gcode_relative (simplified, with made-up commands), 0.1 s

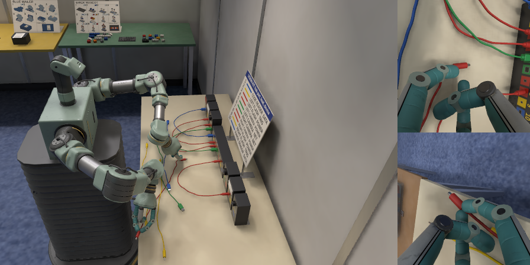R 312 -433 45, -25 -64 -73, 26 68 -68, 14, tips 0 29 102, 8 1 144, -9 2 144. L 503 -6 58, 43 38 -82, 63 53 57, 24, tips 0 -29 102, 14 -8 147, -13 -8 147. Base. Camera 403 -1233 1127, 12 79 -60, 99 -13 4

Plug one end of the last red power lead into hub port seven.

T1 G91 G1 X0.0 Y0.0 Z0.0 A0.0 B0.0 C0.0 S0.0
T2 G91 G1 X0.5 Y0.1 Z-0.1 A0.1 B-0.2 C-0.1 S24.1
